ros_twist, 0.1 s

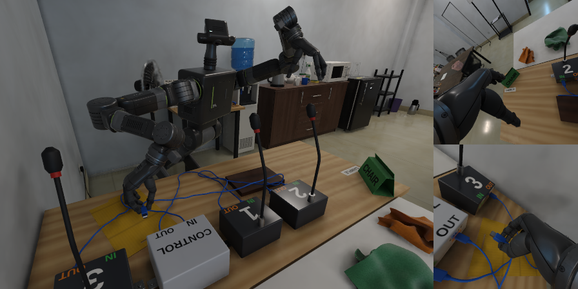R 268 -637 849, 7 -4 -100, -45 -89 0, 9, tips 17 33 124, 21 59 126, 4 54 125, -12 50 121, -28 52 109. L 503 -24 1174, 0 0 -100, -100 0 0, 96, tips 15 12 123, 21 -106 124, 4 -106 125, -13 -107 122, -28 -104 102. Base. Camera 733 -921 1269, -53 74 -40, 81 58 0

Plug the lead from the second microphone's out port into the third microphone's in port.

right_twist: {linear: {x: -0.026, y: -0.226, z: -0.051}, angular: {x: 0.00, y: 0.00, z: 0.00}}
right_gripper: {position: 0.000}
right_thumb: {thumb_x: 0.000, thumb_y: 0.000, thumb_z: 0.000}
right_index: {index_x: 0.000, index_y: 0.000, index_z: 0.000}
right_middle: {middle_x: 0.000, middle_y: 0.000, middle_z: 0.000}
right_ring: {ring_x: 0.000, ring_y: 0.000, ring_z: 0.000}
right_little: {little_x: 0.000, little_y: 0.000, little_z: 0.000}
left_twist: {linear: {x: 0.000, y: 0.000, z: 0.000}, angular: {x: 0.00, y: 0.00, z: 0.00}}
left_gripper: {position: 0.096}
left_thumb: {thumb_x: 0.000, thumb_y: 0.000, thumb_z: 0.000}
left_index: {index_x: 0.000, index_y: 0.000, index_z: 0.000}
left_middle: {middle_x: 0.000, middle_y: 0.000, middle_z: 0.000}
left_ring: {ring_x: 0.000, ring_y: 0.000, ring_z: 0.000}
left_little: {little_x: 0.000, little_y: 0.000, little_z: 0.000}
cmd_vel: {linear: {x: 0.000, y: 0.000}, angular: {z: 0.00}}
